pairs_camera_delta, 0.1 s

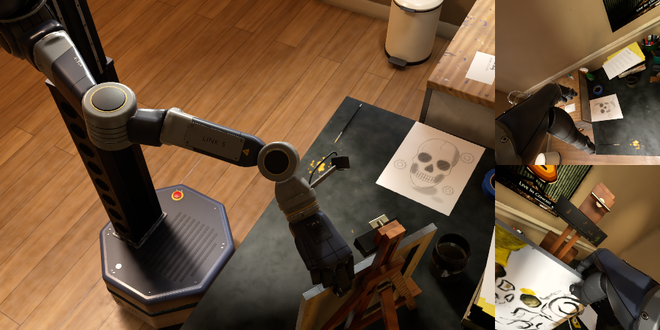R 156 204 984, 20 81 55, 44 43 -79, 10, tips 14 31 124, 21 55 125, 6 56 125, -10 42 56, -22 42 51. L 245 -395 1177, 7 63 78, -97 -14 21, 96, tips 15 12 123, 21 -106 124, 4 -106 125, -13 -107 122, -28 -104 102. Camera 2067, -7 -63 -78

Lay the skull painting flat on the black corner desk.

R: position x=+0 y=-2 z=-2 rotation rx=-0.2 ry=+0.1 rz=-0.1 grip=-9 thumb thumb_x=+3 thumb_y=+29 thumb_z=-12 index index_x=-1 index_y=-16 index_z=-6 middle middle_x=-1 middle_y=-12 middle_z=-7 ring ring_x=+0 ring_y=+0 ring_z=+0 little little_x=+0 little_y=+0 little_z=+1 | L: position x=+0 y=+0 z=+0
